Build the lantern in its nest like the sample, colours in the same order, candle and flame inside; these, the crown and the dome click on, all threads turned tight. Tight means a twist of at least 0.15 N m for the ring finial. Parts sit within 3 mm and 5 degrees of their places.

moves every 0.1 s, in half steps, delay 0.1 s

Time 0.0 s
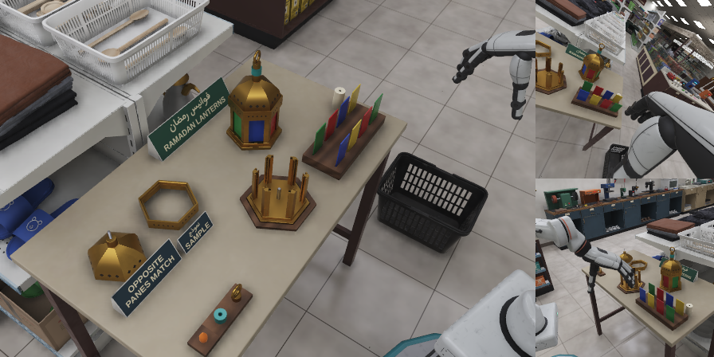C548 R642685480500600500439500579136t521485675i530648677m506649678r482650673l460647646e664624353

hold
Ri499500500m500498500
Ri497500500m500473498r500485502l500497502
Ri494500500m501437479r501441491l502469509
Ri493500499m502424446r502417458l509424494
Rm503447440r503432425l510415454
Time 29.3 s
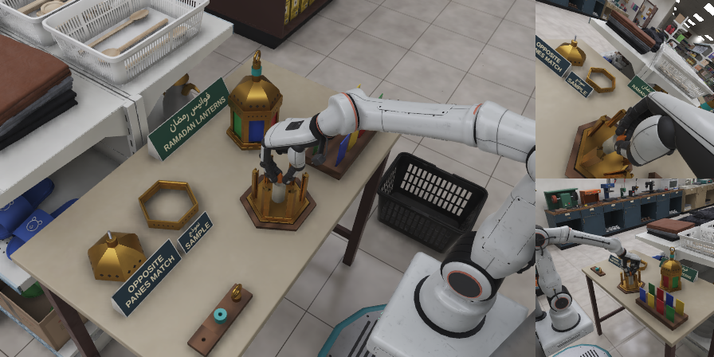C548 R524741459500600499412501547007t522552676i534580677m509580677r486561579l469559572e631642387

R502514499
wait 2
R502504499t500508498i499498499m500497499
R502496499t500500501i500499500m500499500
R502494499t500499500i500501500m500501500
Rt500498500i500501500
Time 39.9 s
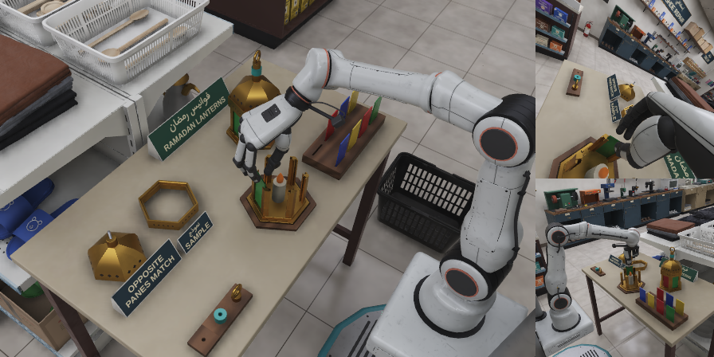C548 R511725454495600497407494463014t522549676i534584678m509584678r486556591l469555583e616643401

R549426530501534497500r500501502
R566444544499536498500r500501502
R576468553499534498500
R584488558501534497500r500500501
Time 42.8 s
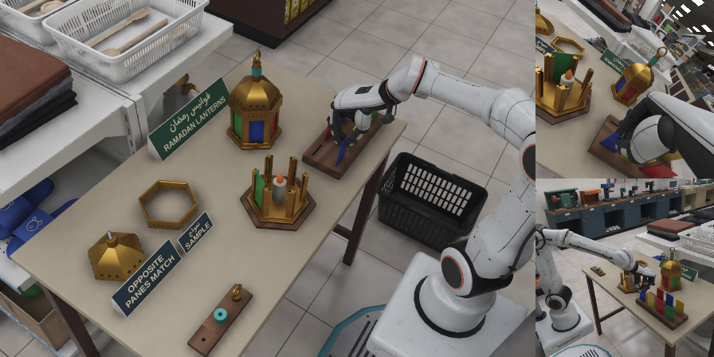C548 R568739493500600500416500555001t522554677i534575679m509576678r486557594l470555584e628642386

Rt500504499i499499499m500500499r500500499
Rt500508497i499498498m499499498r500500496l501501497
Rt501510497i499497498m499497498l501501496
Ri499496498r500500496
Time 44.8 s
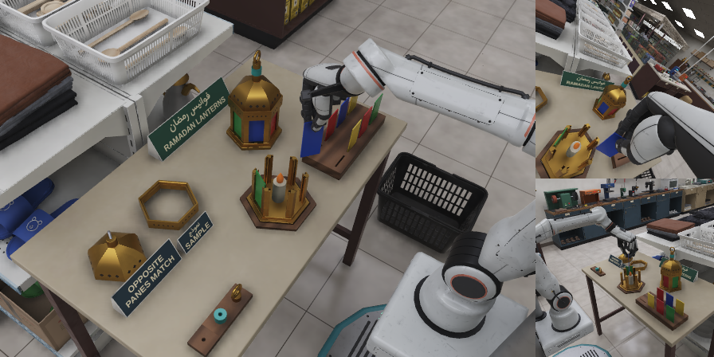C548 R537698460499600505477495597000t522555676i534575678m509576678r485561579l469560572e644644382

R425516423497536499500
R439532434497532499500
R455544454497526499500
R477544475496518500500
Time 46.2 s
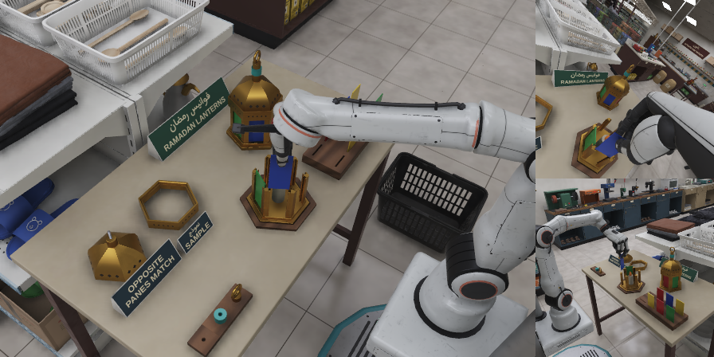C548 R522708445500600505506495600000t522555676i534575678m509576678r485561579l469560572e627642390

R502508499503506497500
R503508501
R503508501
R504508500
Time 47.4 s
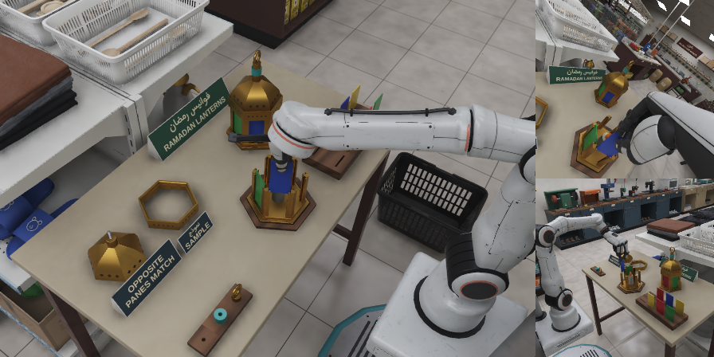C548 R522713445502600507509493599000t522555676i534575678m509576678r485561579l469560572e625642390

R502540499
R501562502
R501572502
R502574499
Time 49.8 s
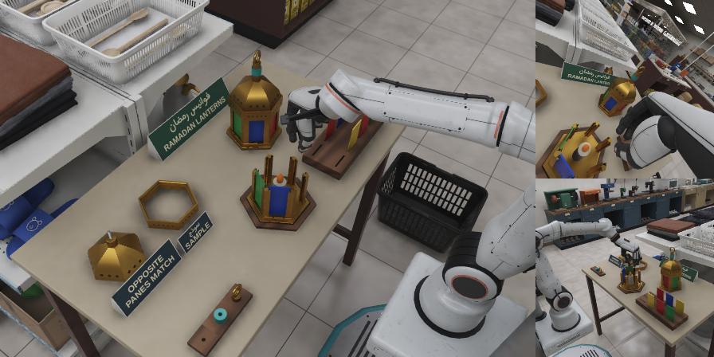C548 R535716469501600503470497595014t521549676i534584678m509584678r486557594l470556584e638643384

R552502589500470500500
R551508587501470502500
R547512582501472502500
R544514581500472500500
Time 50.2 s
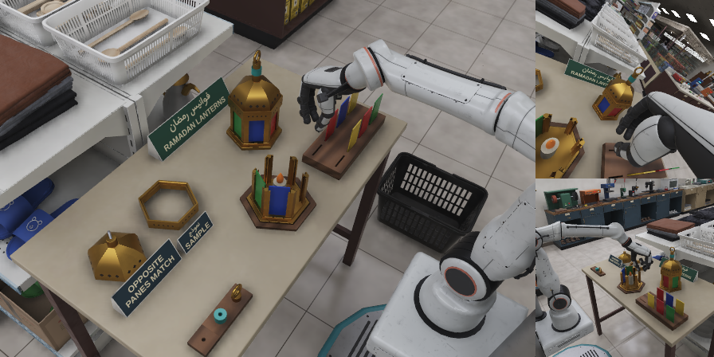C548 R546717488500600502448498585014t521549677i534584678m509584678r486557594l470556584e634643382

R544518581500472500500
R547524582500470500500
R546532581500470500500
R545538579500470500500
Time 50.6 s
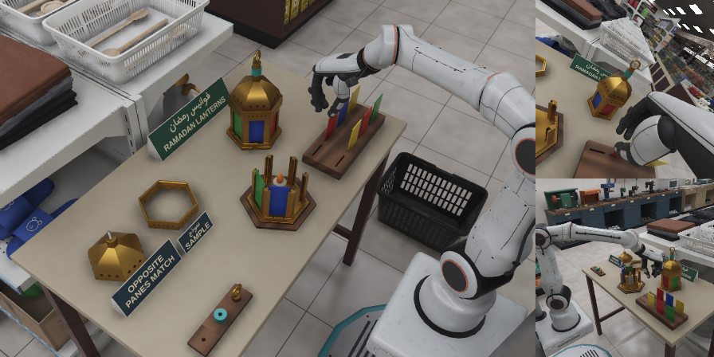C548 R555722506500600500430499571014t521549677i534584678m509584678r486557594l470556584e626642391

R537544563500472500500
R526544543500476500500
R514536523500486500500
R505522507502494499500
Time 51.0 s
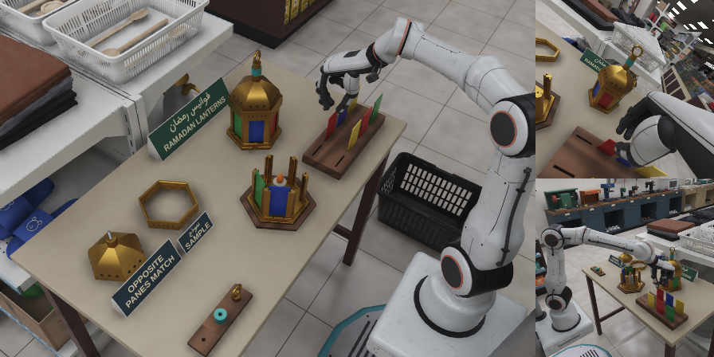C548 R562732519499600499417500556014t521549677i534584678m509584678r486557594l470556584e622644408

R501510497
hold
hold
hold
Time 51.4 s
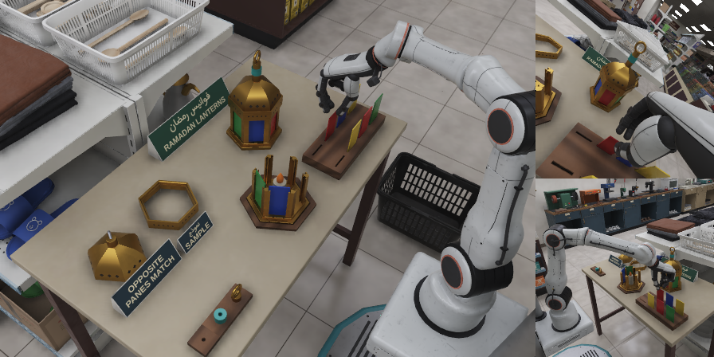C548 R562733519500600500417500555014t521549677i534584678m509584678r486557594l470556584e622644408

hold
R502514499
R502530499t500504500i500497500m500497500
R501530497t500506500i500495500m500495500
R501518497t500506500i500494500m500495500
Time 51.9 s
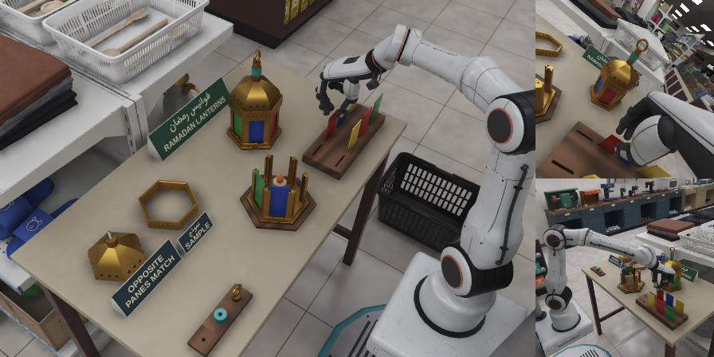C548 R562737519500600500417500555010t521551677i534583678m509582678r486557594l470556584e621644410

R501508497t500506500i500494500m500495500
Rt500506500i500494500m500495500
Rt500502499i500499499m500499499
Rt500505497i499498498m500499498r500500499l500500499
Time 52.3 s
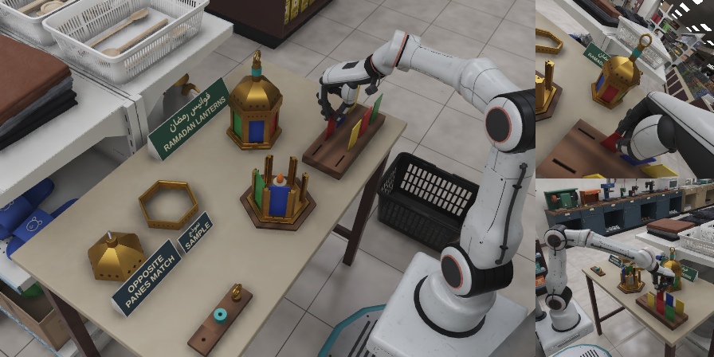C548 R562739518500600500417500555000t521556678i534577679m509577678r486557594l470556584e621644410

Rt501509496i499497498m499497498r500500496l500500496
Rt501510496i499495498m499495498l501501496
Rt501509497r500500496l501501496
Rm500496498r500500496l501501497
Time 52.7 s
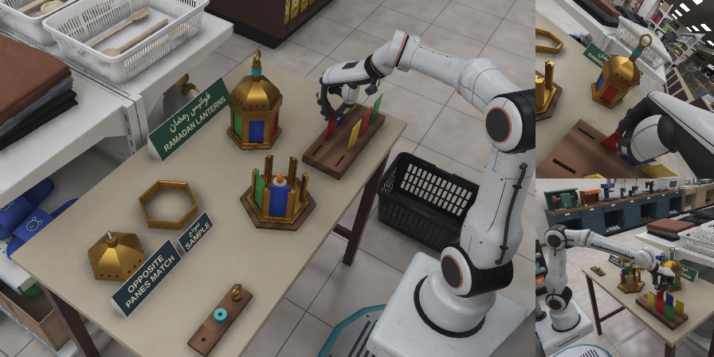C548 R562739518500600500417500555000t521557676i534577678m509577678r486557590l470556581e621644410

R500496500r500500496l501501497
R500480500r500501496l500501497
R501458497r500501496l500501497
R498434490
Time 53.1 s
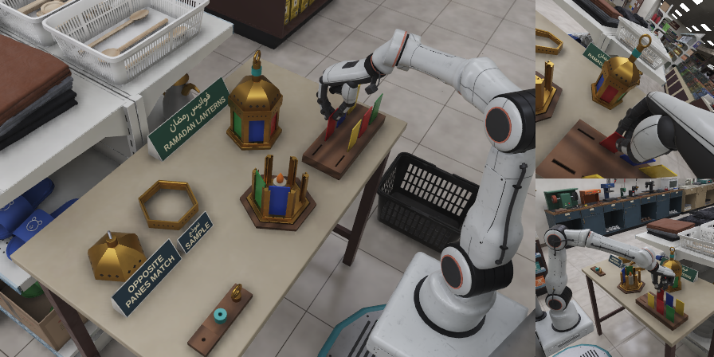C548 R562736519500600500417500555000t521557676i534577678m509577677r486558585l470558576e622644409

R493420477r499501496l500501497
R482418456501500502500
R475426433
R468440418r500502499l500501499
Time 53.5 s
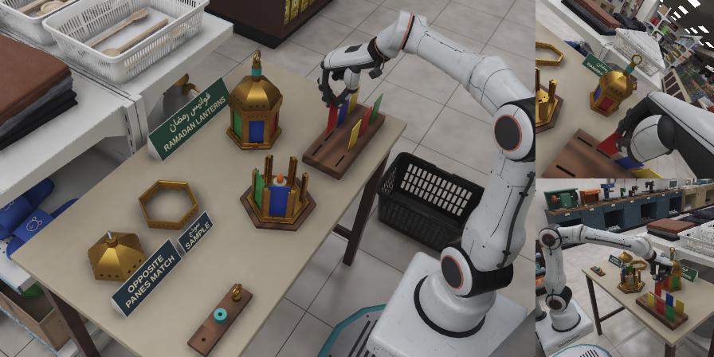C548 R559720512499600501417498555000t521557676i534577678m509577677r486558581l469559573e624642398

R464454411498500501500
R462464407499500503500
R461468406r499502499
R461474404
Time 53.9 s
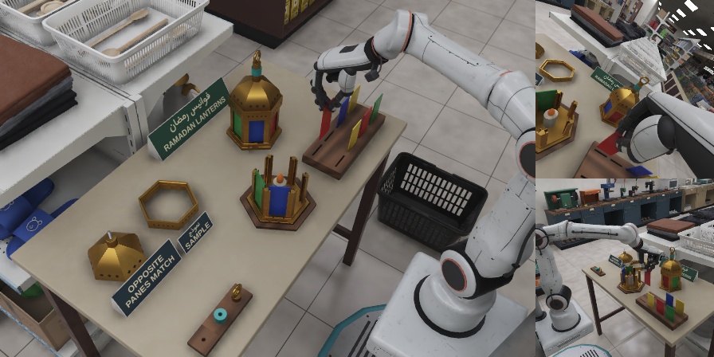C548 R551711492498600501417497556000t521557676i534577678m509577677r486560580l469560572e631642383

R461480404499500503500
R461484404
R460486402
R461490404
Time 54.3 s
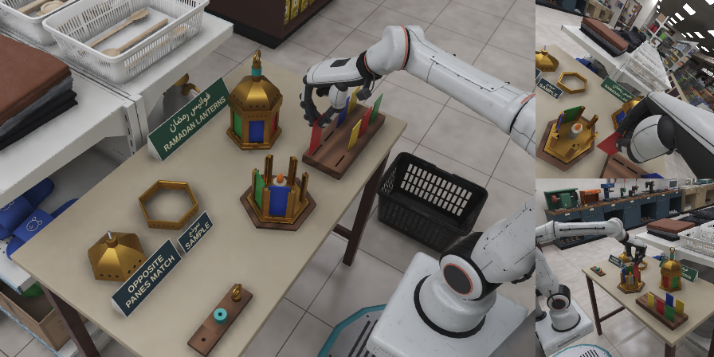C548 R544707474497600502417496556000t521557676i534577678m509577677r485561579l469560572e638644375

R462494407499498503500
R470502428
R480508450
R489512474498500501500
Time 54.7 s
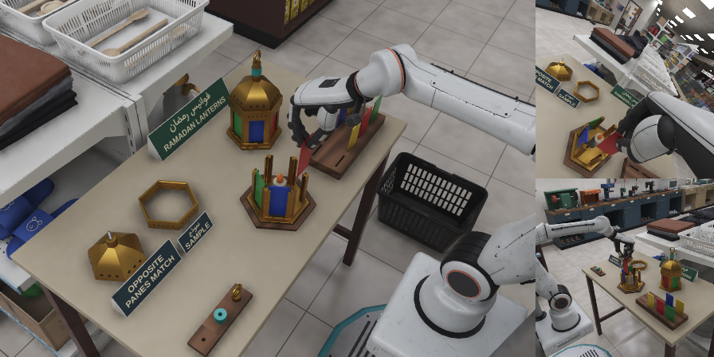C548 R536706453496600502417495556000t521557676i534577678m509577677r485561579l469560572e649647372

R497514493
R500510500
hold
hold
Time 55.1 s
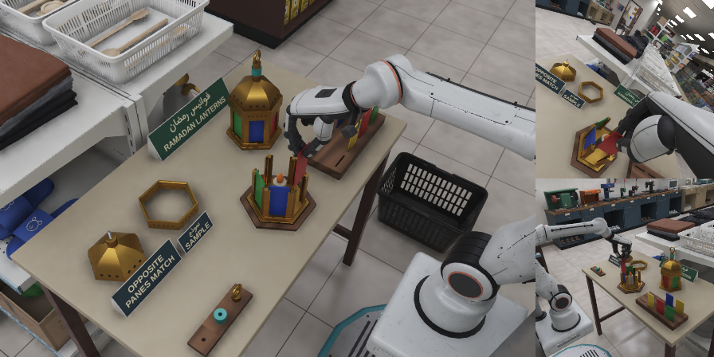C548 R535708451496600502417496556000t521557676i534577678m509577677r485561579l469560572e649647373

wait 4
R501500502
hold
hold
hold
R500502500
R502506499502500499500
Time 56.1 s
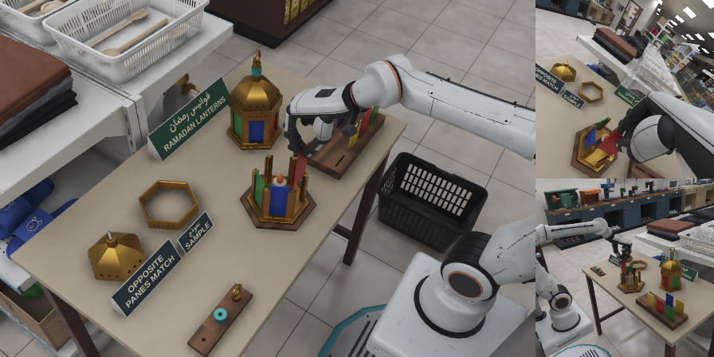C548 R535709451496600502417496556000t521557676i534577678m509577677r485561579l469560572e649647373

R503508497504498498500
R503508497
R501510497
R502510499
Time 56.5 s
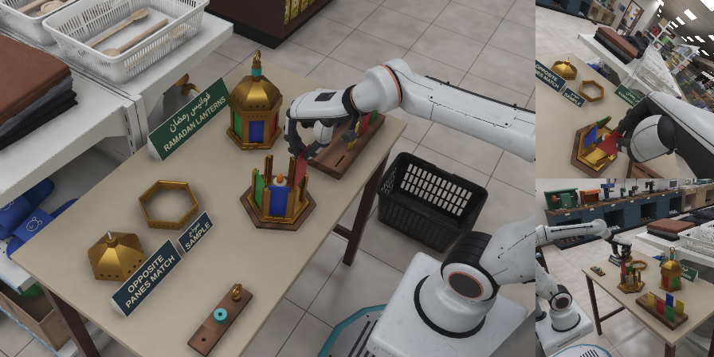C548 R535711451497600503416495555000t521557676i534577678m509577677r485561579l469560572e650647372

R500508500
R501508502
R501510502
hold
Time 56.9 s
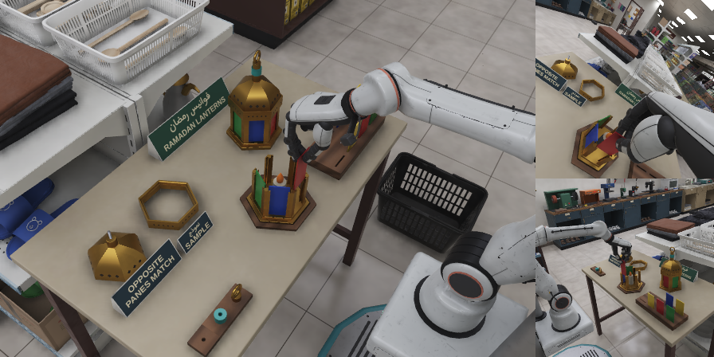C548 R535713451497600503417495555000t521557676i534577678m509577677r485561579l469560572e650647372

R502502499
hold
hold
R500502500
R500518500
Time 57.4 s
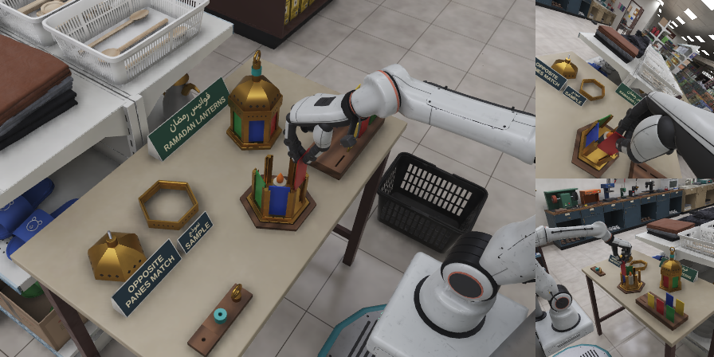C548 R535713451497600503417495555000t521557676i534577678m509577677r485561579l469560572e650647372

R501538502
R501560502
R503574501
R502574499
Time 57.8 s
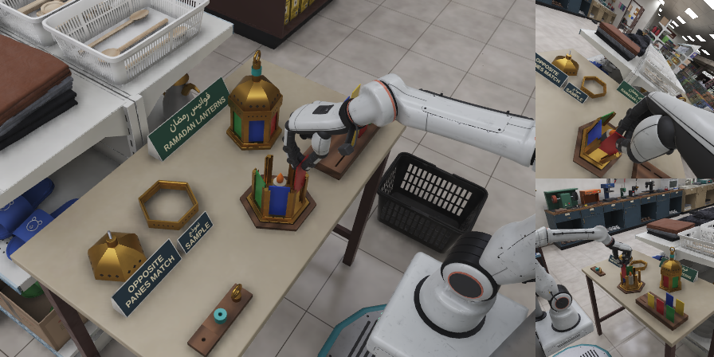C548 R535723451497600503416496555000t521557676i534577678m509577677r485561579l469560572e649646373

R502564499t501507498i499496499
R500544500t500502500i500499500m500499500
R500524500t500499500i500501500m500501500
Rt500499500m500502500
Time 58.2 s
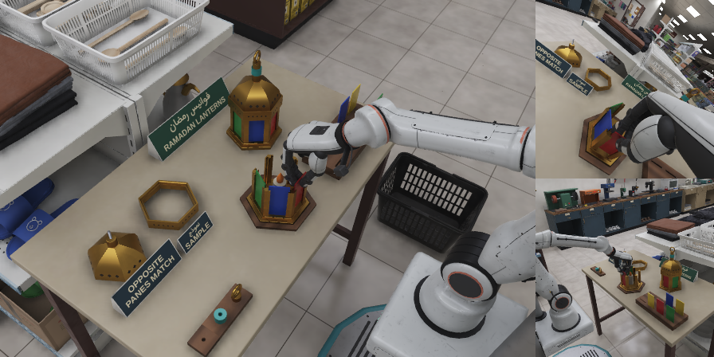C548 R535735451497600503417496555000t521556677i534577678m509577678r485561579l469560572e647646375

R502502499t500498500i500502500m500502500
Rt500498500i500503500m500502500
Rt500496500i500505500m500504500r500499502l500499502
Rt500496500m500504500r500500505l501497506
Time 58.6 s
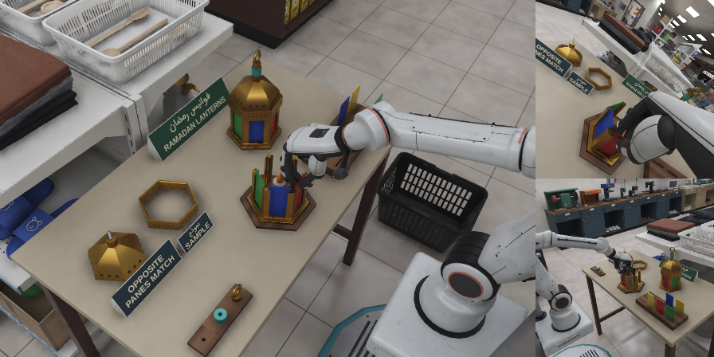C548 R535736451497600503417495555004t521554677i534579678m509580678r485561579l469560572e647646375

Rt500496500r500499506l501498504
R501492502r501495506l501498507
R501474502m500501500r500496506l500500504
R505460507r500499506l500500504
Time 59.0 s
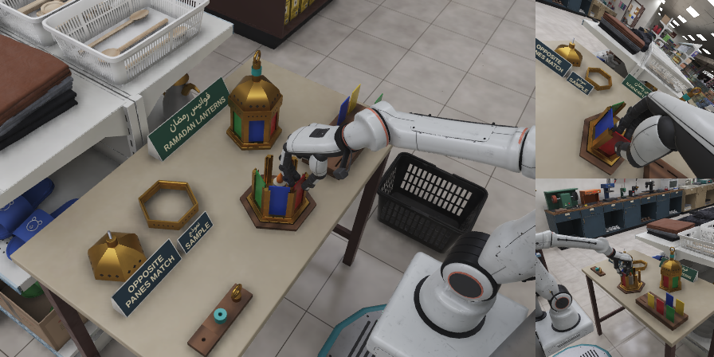C548 R535735451497600503417495555013t521549676i534583678m509584678r486557587l469557580e648646374

R511454521r500501505l501500502
R520458544499500498500i499501500r500500503
R531468570r500500502l501499501
R538480588l500499501
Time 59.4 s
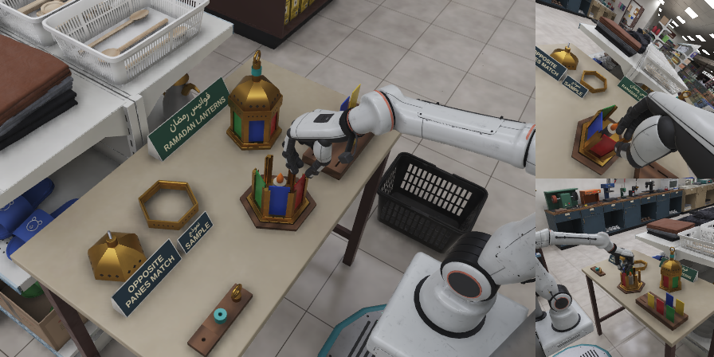C548 R538726458497600503416496555014t521549676i534584678m509584678r486557593l470557583e645646373

R543490595499500498500l500499501
R543496595l501499501
R544500597499502498500
R544502597
